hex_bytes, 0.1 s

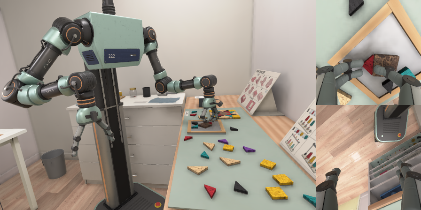R -263 279 614, 0 100 0, 66 0 75, 126, tips 0 -75 146, 12 74 147, -12 74 147. L 268 360 971, 0 100 -1, -83 0 -56, 21, tips 0 19 130, 12 -18 131, -12 -19 132. Base. Camera 390, -2 24 97, 100 8 0

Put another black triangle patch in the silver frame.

8008008008008008000008008008008008008008008008008017FE7DE800800800D66800800800800800800800800800800800800
